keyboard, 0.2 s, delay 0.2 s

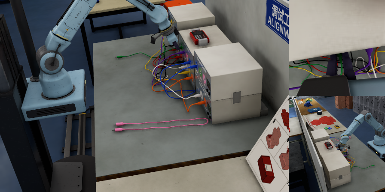R 76 765 1748, 39 92 6, 12 1 -99, 11. Base. Camera 889, -6 51 86, 99 11 0

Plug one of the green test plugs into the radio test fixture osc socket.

> z13
